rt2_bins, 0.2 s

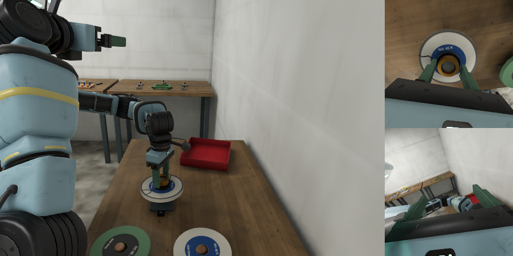R 318 28 554, 27 96 -7, 96 -27 -8, 110. L 450 134 100, 0 -1 -100, -41 -91 1, 56. Camera 499 -568 572, 7 93 -37, 100 -6 3

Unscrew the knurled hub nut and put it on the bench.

0 128 128 128 128 128 128 0 129 128 128 129 126 39 124
